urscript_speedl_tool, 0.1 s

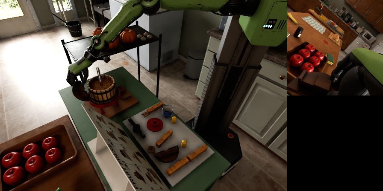R -320 515 633, -23 97 -9, -78 -24 -58, 16, tips 14 30 124, 23 61 126, 5 62 125, -10 43 56. Base. Camera 771, -1 68 73, 100 2 0

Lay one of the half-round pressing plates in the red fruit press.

speedl(in_tool([-0.081, -0.057, 0.012, 0.25, 0.30, 0.31]), a=5)
rq_move(251)
set_thumb([0.000, 0.000, 0.000])
set_index([0.000, 0.000, 0.000])
set_middle([0.000, 0.000, 0.000])
set_ring([0.000, 0.000, 0.000])
set_base([0.000, 0.000, 0.00])
